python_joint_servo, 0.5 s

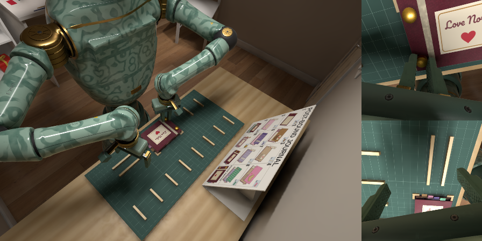R joints 87 57 -89 123 -131 103 107, 402 -232 124, 0 2 -100, -96 -28 -1, 110. L joints 92 12 -110 115 -131 88 54, 328 13 50, 1 1 -100, -45 -90 -1, 17. Torso joints 329. Base. Camera 693 -396 780, -34 49 -80, 74 66 9
right.servo_j([1.515, 0.992, -1.549, 2.141, -2.287, 1.804, 1.870])
right.gripper.move(0.110)
left.servo_j([1.604, 0.217, -1.927, 2.013, -2.280, 1.528, 0.945])
left.gripper.move(0.017)
torso.move(0.329)
base.move(0.000, 0.000, 0.000)

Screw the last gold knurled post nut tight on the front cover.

left.servo_j([1.752, 0.149, -2.071, 2.017, -2.133, 1.317, -0.021])
left.gripper.move(0.000)
